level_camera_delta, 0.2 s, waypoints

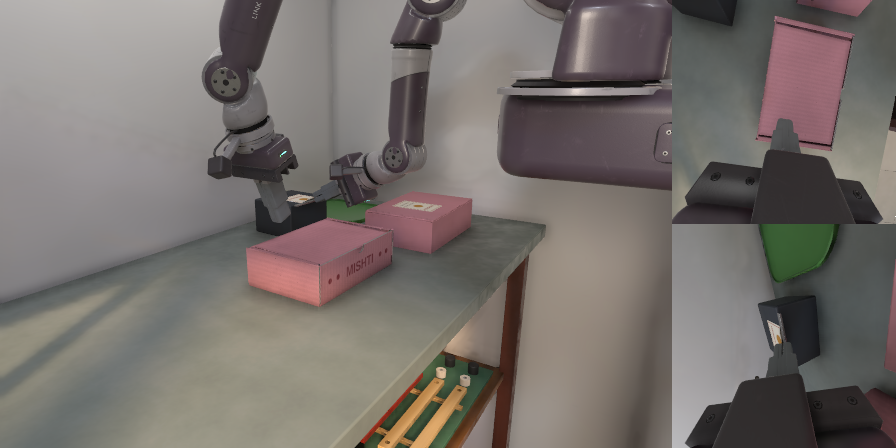R -32 227 1006, -69 45 57, 35 89 -28, 0. L -91 194 747, 22 93 30, 81 0 -58, 0. Base. Camera 318, 0 28 96, 100 1 0

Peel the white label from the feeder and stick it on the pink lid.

R499502501499500500499 L500500500500500500501 B500500500
